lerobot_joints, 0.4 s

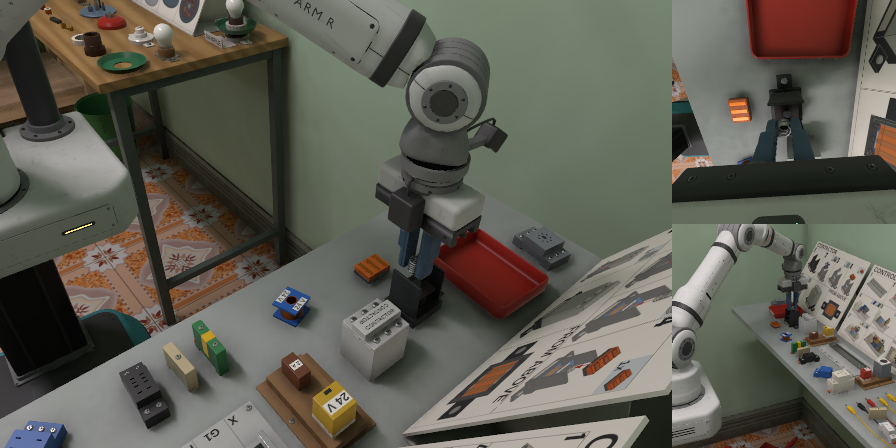R joints -36 46 69 0 64 -57, 597 397 81, 0 1 -100, 100 5 0, 16. Torso joints 463. Camera 880 30 502, -59 50 -63, 62 79 4
{"j1.pos": -36.3, "j2.pos": 46.5, "j3.pos": 69.3, "j4.pos": 0.3, "j5.pos": 63.9, "j6.pos": -56.7, "grip.pos": 15, "t1.pos": 463.1}

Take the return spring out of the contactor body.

{"j1.pos": -35.3, "j2.pos": 39.0, "j3.pos": 87.1, "j4.pos": 0.4, "j5.pos": 53.8, "j6.pos": -57.9, "grip.pos": 9, "t1.pos": 462.9}
